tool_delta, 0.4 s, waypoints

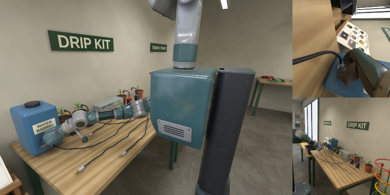R -502 469 615, -65 65 41, -53 1 -85, 2, tips 18 35 105, 19 57 108, 6 45 63, -10 43 56, -22 42 51. Base. Camera 513, 0 31 95, 100 -2 0

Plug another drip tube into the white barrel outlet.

R492498504500494501498t504526482i506475481m500500500r500500500l500500500 B500500500
